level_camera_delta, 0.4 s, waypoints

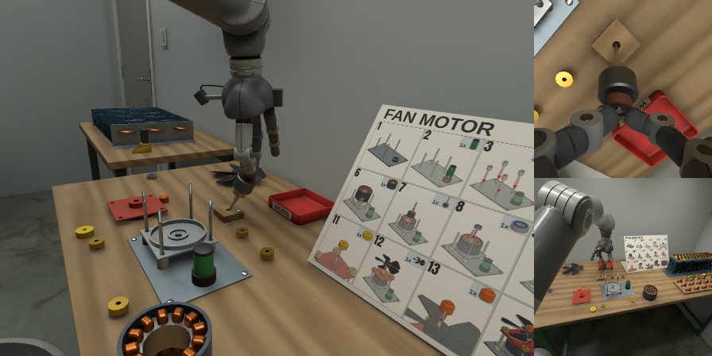R -21 184 602, 9 99 12, 20 -13 97, 5, tips 0 -17 173, 30 94 176, 0 12 175, -30 95 176. Camera 1111, 2 33 94, 100 -5 0

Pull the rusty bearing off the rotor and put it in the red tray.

R498506508473488505495t500531482m500455467r500500500
